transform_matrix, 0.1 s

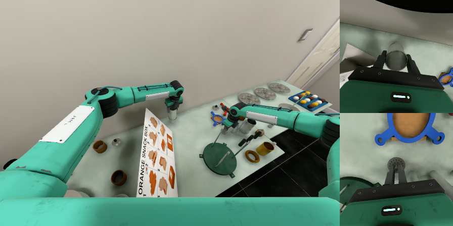R 610 -410 28, 0 0 -100, 55 -84 0, 11. L 709 -22 137, 15 7 -99, 42 -91 0, 56. Base. Head 0 47. Camera 137 -2 720, 68 0 -73, 0 -100 0
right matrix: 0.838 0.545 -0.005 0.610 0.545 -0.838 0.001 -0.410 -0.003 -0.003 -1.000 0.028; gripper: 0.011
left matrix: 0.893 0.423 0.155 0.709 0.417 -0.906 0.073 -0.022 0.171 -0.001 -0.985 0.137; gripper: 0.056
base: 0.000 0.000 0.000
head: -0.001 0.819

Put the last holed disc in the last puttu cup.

right matrix: 0.839 0.544 -0.002 0.610 0.544 -0.839 0.000 -0.410 -0.002 -0.001 -1.000 0.032; gripper: 0.000
left matrix: 0.893 0.423 0.155 0.709 0.417 -0.906 0.072 -0.022 0.171 0.000 -0.985 0.172; gripper: 0.045
